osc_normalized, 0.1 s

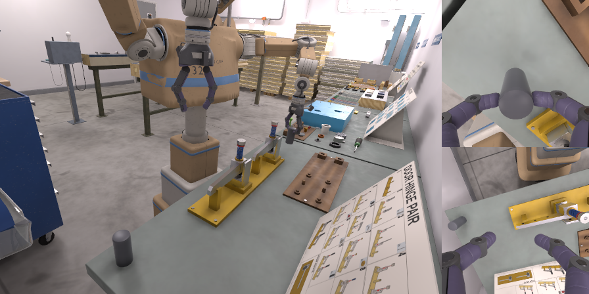R 357 -290 1147, 0 0 -100, 12 99 0, 50, tips 0 -33 146, 0 33 147. L 321 345 919, 0 0 -100, 87 -49 0, 32, tips 0 25 130, 0 -24 130. Base. Camera 829 -672 1311, -63 65 -42, 69 72 8

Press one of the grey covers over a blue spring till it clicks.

[0.000, 0.000, 0.000, 0.000, 0.000, 0.000, 0.21, 0.000, 0.000, 0.000, 0.000, 0.000, 0.000, -0.012, -0.054, 0.105, 0.009, 0.004, -0.081, 0.72, 0.000, 0.000, 0.000, 0.000, 0.000, 0.000, 0.000, 0.000, 0.000]
